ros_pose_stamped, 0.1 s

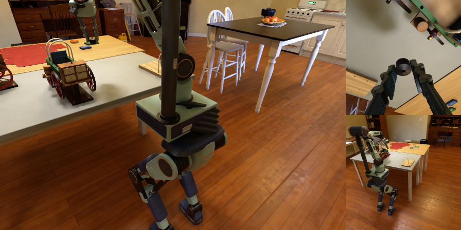R 518 142 1074, 28 -20 -94, 58 82 -1, 31. Base. Camera -563 545 1320, 63 -56 -54, -65 -76 3
pose: {position: {x: 0.5179, y: 0.1419, z: 1.0738}, orientation: {x: 0.297, y: 0.939, z: -0.056, w: 0.166}}
gripper: {position: 0.0308}
base: {forward: 0.0000, left: 0.0000, turn_left: 0.000}

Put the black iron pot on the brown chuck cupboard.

pose: {position: {x: 0.4875, y: 0.1875, z: 1.0738}, orientation: {x: 0.322, y: 0.931, z: -0.057, w: 0.162}}
gripper: {position: 0.0213}
